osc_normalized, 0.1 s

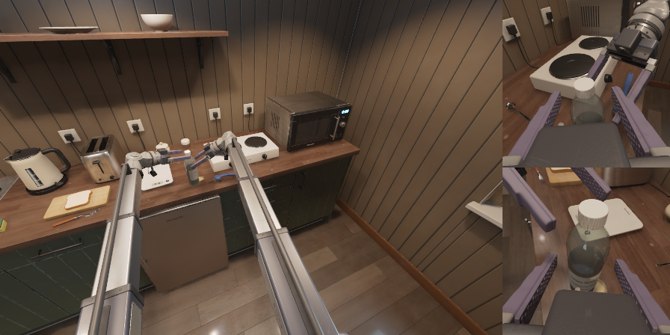R 968 -98 1062, 30 77 -57, 93 -36 0, 77. L 967 -50 1122, 41 -85 -32, -90 -44 0, 67. Camera 42 -34 1675, 74 -31 -60, -39 -92 0

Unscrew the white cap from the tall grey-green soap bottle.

[0.012, 0.035, 0.003, -0.004, 0.002, 0.024, -0.92, 0.012, -0.032, 0.001, -0.001, -0.001, -0.064, -0.56]
